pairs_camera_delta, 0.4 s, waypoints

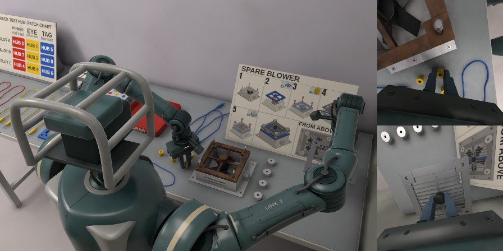R 456 99 1084, 7 74 67, 43 -63 65, 22. L -12 141 1275, 8 74 66, -87 38 -32, 17. Base. Camera 968, -7 -75 -66

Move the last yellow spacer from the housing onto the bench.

R: position x=+0 y=+0 z=-1 rotation rx=+0.0 ry=-0.3 rz=+0.5 grip=-9 | L: position x=+0 y=+4 z=+3 rotation rx=+0.3 ry=+0.2 rz=+0.0 grip=+17 | base forward=+0 left=+0 turn_left=+0.0
